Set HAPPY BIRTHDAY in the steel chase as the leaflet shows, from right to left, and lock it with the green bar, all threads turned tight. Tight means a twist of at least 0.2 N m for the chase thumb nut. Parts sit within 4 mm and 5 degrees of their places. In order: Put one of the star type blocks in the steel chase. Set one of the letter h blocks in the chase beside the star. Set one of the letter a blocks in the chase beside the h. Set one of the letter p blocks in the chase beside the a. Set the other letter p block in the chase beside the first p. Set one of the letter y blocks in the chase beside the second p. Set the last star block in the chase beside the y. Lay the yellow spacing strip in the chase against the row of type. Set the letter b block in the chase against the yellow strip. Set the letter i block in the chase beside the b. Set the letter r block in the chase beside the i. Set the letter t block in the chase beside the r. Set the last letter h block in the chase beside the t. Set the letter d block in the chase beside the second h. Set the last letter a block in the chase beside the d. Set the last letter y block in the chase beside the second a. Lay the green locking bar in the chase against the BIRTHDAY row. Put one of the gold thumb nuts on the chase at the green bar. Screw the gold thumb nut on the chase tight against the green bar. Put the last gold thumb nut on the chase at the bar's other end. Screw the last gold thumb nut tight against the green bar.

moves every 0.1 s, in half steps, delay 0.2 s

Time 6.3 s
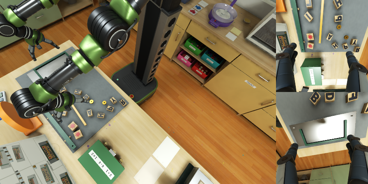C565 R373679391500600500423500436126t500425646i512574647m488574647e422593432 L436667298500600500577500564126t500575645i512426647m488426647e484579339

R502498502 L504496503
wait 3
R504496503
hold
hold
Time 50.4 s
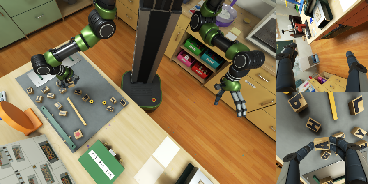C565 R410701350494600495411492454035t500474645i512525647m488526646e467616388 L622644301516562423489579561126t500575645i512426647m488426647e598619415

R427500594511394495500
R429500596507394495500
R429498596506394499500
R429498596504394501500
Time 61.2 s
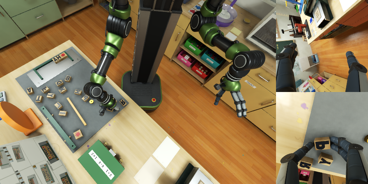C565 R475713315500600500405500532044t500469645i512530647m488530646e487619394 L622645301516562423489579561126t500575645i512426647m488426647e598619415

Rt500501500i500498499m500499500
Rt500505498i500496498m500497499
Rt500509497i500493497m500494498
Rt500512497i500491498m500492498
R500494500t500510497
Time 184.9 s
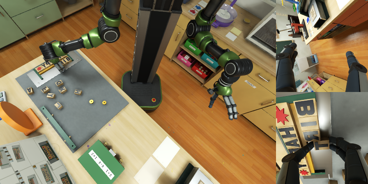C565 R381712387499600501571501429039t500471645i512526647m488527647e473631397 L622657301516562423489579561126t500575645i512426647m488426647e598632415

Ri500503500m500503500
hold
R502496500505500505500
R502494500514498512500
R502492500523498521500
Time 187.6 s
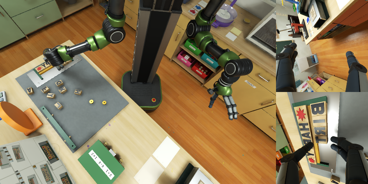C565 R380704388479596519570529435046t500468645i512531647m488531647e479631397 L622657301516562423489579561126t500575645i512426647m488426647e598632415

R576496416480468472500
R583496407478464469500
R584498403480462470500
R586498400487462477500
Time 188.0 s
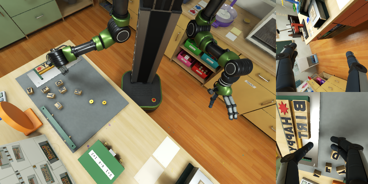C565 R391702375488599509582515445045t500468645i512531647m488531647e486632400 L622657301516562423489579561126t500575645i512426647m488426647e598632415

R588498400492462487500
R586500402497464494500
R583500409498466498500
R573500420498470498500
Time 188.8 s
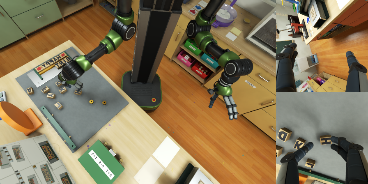C565 R417702345499600500598501480045t500468645i512531647m488531647e492632404 L622657301516562423489579561126t500575645i512426647m488426647e598632415

hold
R500498502500500500500
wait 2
R500512502
R500524502
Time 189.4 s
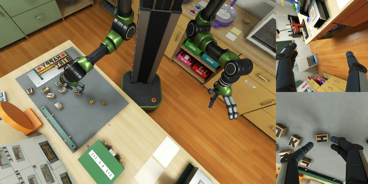C565 R420702342500600500599500484045t500468645i512531647m488531647e492632404 L622657301516562423489579561126t500575645i512426647m488426647e598632415

R500534502
R500536502
R500534502
R500530502
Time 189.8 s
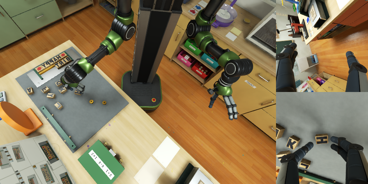C565 R420706342500600500599500484045t500468645i512531647m488531647e492632404 L622657301516562423489579561126t500575645i512426647m488426647e598632415

R500522502
R500514502
hold
R500502502
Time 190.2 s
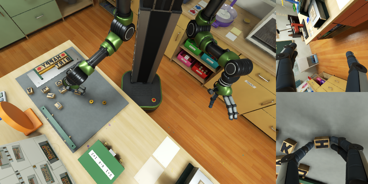C565 R420711342500600500599500484045t500468645i512531647m488531647e491632403 L622657301516562423489579561126t500575645i512426647m488426647e598632415

hold
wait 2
Rt500505500i500495500m500495500
hold
Rt500505500i500495500m500495500
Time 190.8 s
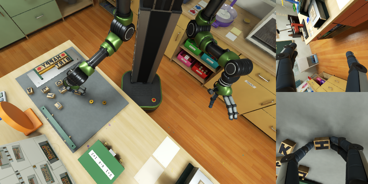C565 R420713342500600500599500484045t500468645i512531647m488531647e491632402 L622657301516562423489579561126t500575645i512426647m488426647e598632415

Rt500505500i500495500m500495500
Rt500502499i500498499m500498499
Rt500506498i500495498m500495498
Rt500510497i500492498m500492498
Rt500511497i500492498m500492498
R500494502i500492498m500492498
R500484502
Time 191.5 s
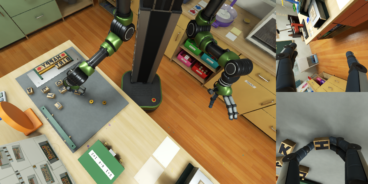C565 R420713342500600500599500484036t500473645i512526646m488526646e491632402 L622657301516562423489579561126t500575645i512426647m488426647e598632415

R500472502
R500462502
R495458507500504500500
R484458516500508500500
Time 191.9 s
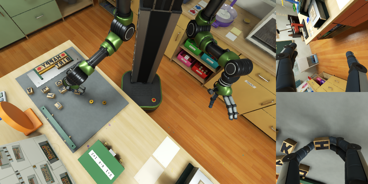C565 R420710342500600500599500484035t500474645i512526646m488526646e491632403 L622657301516562423489579561126t500575645i512426647m488426647e598632415

R462464535500516500500
R439476558500524500500
R415486579500534500500
R397494594500540500500
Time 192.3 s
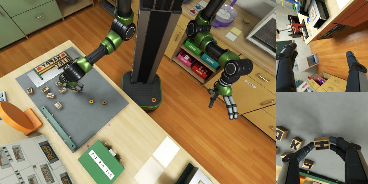C565 R418704343500600500598500481035t500474645i512526646m488526646e492632403 L622657301516562423489579561126t500575645i512426647m488426647e598632415

R388496603500544500500
R385498607500546500500
R386498605502546500500
R392498600502544502500
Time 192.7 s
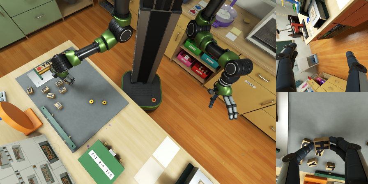C565 R401702358500600499591500459035t500474645i512526646m488526646e487632400 L622657301516562423489579561126t500575645i512426647m488426647e598632415

R404500587502538502500
R424500572502530502500
R448500549502520502500
R473498528
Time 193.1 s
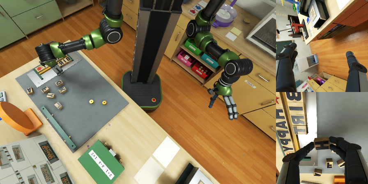C565 R382702375500600499578499437035t500474645i512526646m488526646e474631396 L622657301516562423489579561126t500575645i512426647m488426647e598632415

R491498511500504500500
hold
hold
hold
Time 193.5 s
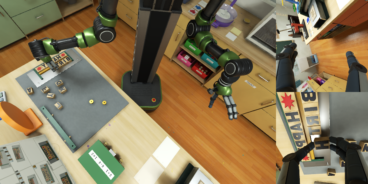C565 R375702382500600500572500430035t500474645i512526646m488526646e468629395 L622657301516562423489579561126t500575645i512426647m488426647e598632415

R500506500504502499500
R500514500506504497500
R500522500
R502526500
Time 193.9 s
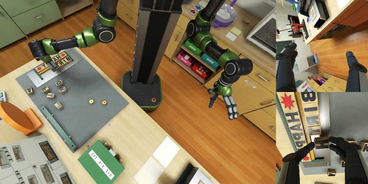C565 R375703381501600501571500430035t500474645i512526646m488526646e468629395 L622657301516562423489579561126t500575645i512426647m488426647e598632415

R500526500
R500522502500502500500
R502518502
R502514502
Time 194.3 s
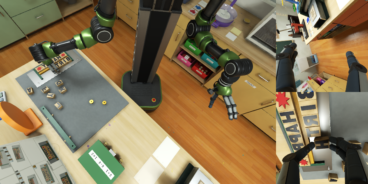C565 R375708381502600502570501429035t500474645i512526646m488526646e465628394 L622657301516562423489579561126t500575645i512426647m488426647e598632415

R502510504
R503508506
R505506505
R505504505
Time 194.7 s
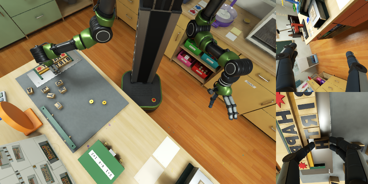C565 R375710381502600502570500428035t500474645i512526646m488526646e464628393 L622657301516562423489579561126t500575645i512426647m488426647e598632415

hold
hold
hold
Rt500508498i500494499m500494499
Rt500503500i500498500m500498500
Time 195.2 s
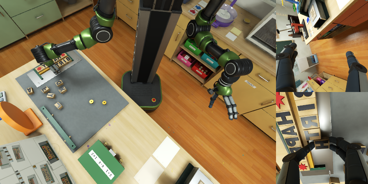C565 R375711382502600502570500428035t500473645i512526646m488526646e464628393 L622657301516562423489579561126t500575645i512426647m488426647e598632415

Rt500499500i500501500m500501500
Rt500498500i500502500m500502500
Rt500497500i500503500m500503500
Ri500503500m500503500
R502498502
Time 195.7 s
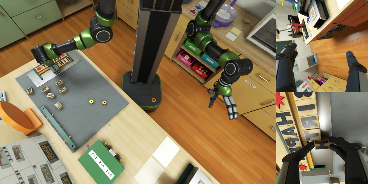C565 R375711382502600502570500428038t500472645i512527646m488527646e464628393 L622657301516562423489579561126t500575645i512426647m488426647e598632415

Rt500498500i500502500m500502500
R502498502500500502500
R502496500507498511500
R504494499517496520500
R504492499524496529500
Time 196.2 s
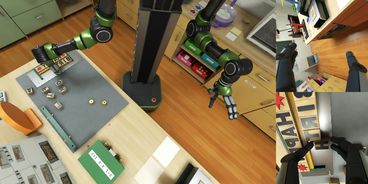C565 R375711382501600503570501428045t500469645i512530647m488530646e465628393 L622657301516562423489579561126t500575645i512426647m488426647e598632415

R502490502524496531500
R497492508520498528500
R490492513514498518500
R486496518509500511500
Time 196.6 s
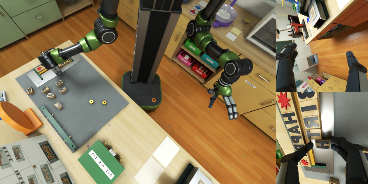C565 R375710382485598515570521431045t500468645i512531647m488530646e470630393 L622657301516562423489579561126t500575645i512426647m488426647e598632415

R484498518
R486500516
R489498511
R495498507
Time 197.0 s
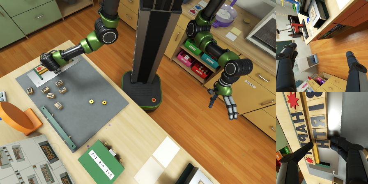C565 R372710385479595521568530433045t500468645i512531647m488531646e470630393 L622657301516562423489579561126t500575645i512426647m488426647e598632415

hold
hold
R506494497
R509490495
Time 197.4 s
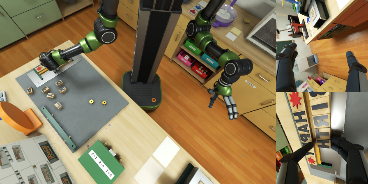C565 R371710386479595521568530433046t500468645i512531647m488531646e469629393 L622657301516562423489579561126t500575645i512426647m488426647e598632415

R511478493
R509466493
R509462491498510498500
R510468487498524496500
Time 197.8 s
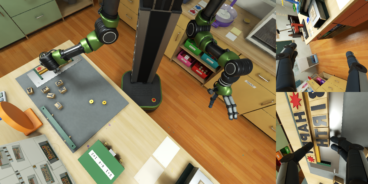C565 R373707384478595521568530433046t500468645i512531647m488531646e471630393 L622657301516562423489579561126t500575645i512426647m488426647e598632415

R511478478491542493500
R514488470485556490500
R516494464474568487500
R519496459468576486500
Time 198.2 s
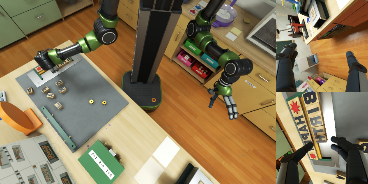C565 R374702382484597521557526422046t500468645i512531647m488531646e469629392 L622657301516562423489579561126t500575645i512426647m488426647e598632415

R521496459466582488500
R523496457469586492500
R524496455477588497500
R526498452486590502500
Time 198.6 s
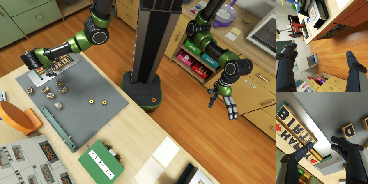C565 R378702374497600507517507402046t500468645i512531647m488531646e460626388 L622657301516562423489579561126t500575645i512426647m488426647e598632415

R528496452491590505500
R528496452493588507500
R526496454493584505500
R523498459492578503500
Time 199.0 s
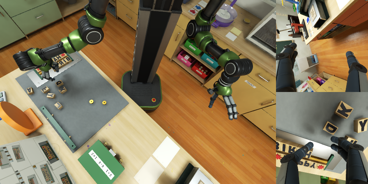C565 R382702365496600499465498407046t500468645i512531647m488531646e454623385 L622657301516562423489579561126t500575645i512426647m488426647e598632415

R520500469490564503500
R515500478492548503500
R511498489494528503500
hold
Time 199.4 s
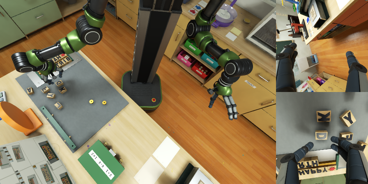C565 R386702358492600497428493431046t500468645i512531647m488531646e452622383 L622657301516562423489579561126t500575645i512426647m488426647e598632415

R502498500
hold
hold
R500506500503500494500
R500516500504500487500
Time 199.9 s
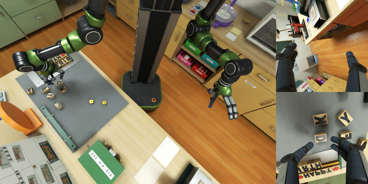C565 R387702357491600497422491438046t500468645i512531647m488531646e453623384 L622657301516562423489579561126t500575645i512426647m488426647e598632415

R500530500506500485500
R500542502504500487500
R500542502
R502534502
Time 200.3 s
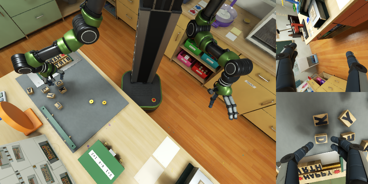C565 R386705357497600499422497437046t500468645i512531647m488531646e448620381 L622657301516562423489579561126t500575645i512426647m488426647e598632415

R502522502
R502514502
hold
hold
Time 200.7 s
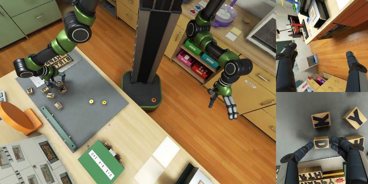C565 R386711357500600500422500437046t500468645i512531647m488531646e442615379 L621657301516562423489579561126t500575645i512426647m488426647e598632415

hold
hold
R502498502t500504500i500495500m500495500
hold
Rt500504500i500495500m500495500
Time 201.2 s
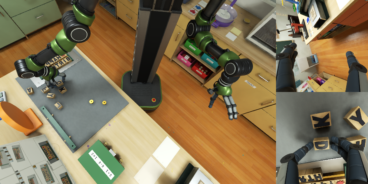C565 R386713357500600500422500437045t500468645i512531647m488531646e441615378 L622657301516562423489579561126t500575645i512426647m488426647e598632415

Rt500504500i500495500m500495500
Rt500499500i500495500m500499500
Rt500503499i500498499m500498499
Rt500508498i500495499m500495499
Rt500512497i500493498m500493498
